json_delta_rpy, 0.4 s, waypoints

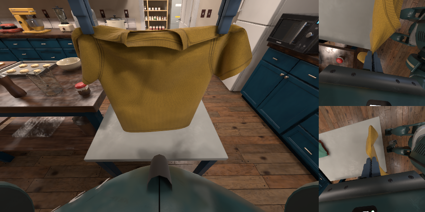R 387 -132 1258, 1 -1 -100, -100 -1 -1, 3. L 383 147 1258, 0 0 -100, -100 -1 0, 4. Base. Head 0 44. Camera 111 0 1292, 72 0 -69, 0 -100 0

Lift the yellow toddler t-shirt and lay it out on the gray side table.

{"right": {"position": {"x": 0.1, "y": -0.4, "z": 3.5}, "grip": 0.00}, "left": {"position": {"x": 0.0, "y": 0.2, "z": 3.6}, "rotation": {"roll": 0.1, "pitch": 0.1, "yaw": 0.0}, "grip": 0.00}, "head": {"pan": 0.0, "tilt": 0.2}}
